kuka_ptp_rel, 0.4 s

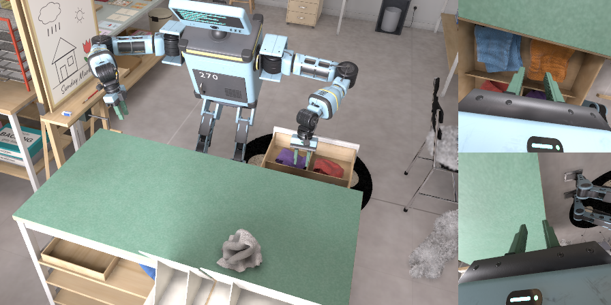R joints 117 69 -84 107 -77 85 -51, 474 -331 941, 0 27 -96, -100 2 1, 32. L joints 101 92 -90 121 72 -66 31, 399 475 821, 21 5 -98, -3 -100 -5, 39. Torso joints 386. Base. Camera 1880 535 2019, -75 -20 -63, -28 96 4

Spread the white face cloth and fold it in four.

L: PTP_REL {A1 2.60, A2 1.71, A3 4.67, A4 -0.21, A5 7.47, A6 -5.68, A7 -4.44}
